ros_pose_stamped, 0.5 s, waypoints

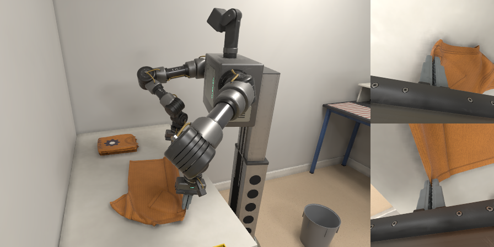R 306 -99 66, 17 1 -99, 98 9 17, 3. L 269 342 65, 18 2 -98, 98 8 18, 3. Base. Camera 346 1066 730, -9 -92 -39, -100 8 2
right_pose: {position: {x: 0.3056, y: -0.0988, z: 0.0660}, orientation: {x: 0.673, y: 0.735, z: 0.062, w: 0.058}}
right_gripper: {position: 0.0034}
left_pose: {position: {x: 0.2687, y: 0.3423, z: 0.0646}, orientation: {x: 0.676, y: 0.732, z: 0.066, w: 0.059}}
left_gripper: {position: 0.0030}
base: {forward: 0.0000, left: 0.0000, turn_left: 0.000}

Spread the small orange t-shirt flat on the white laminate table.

right_pose: {position: {x: 0.2728, y: -0.1017, z: 0.0360}, orientation: {x: 0.675, y: 0.736, z: 0.040, w: 0.039}}
right_gripper: {position: 0.0037}
left_pose: {position: {x: 0.2359, y: 0.3396, z: 0.0349}, orientation: {x: 0.676, y: 0.735, z: 0.045, w: 0.039}}
left_gripper: {position: 0.0000}
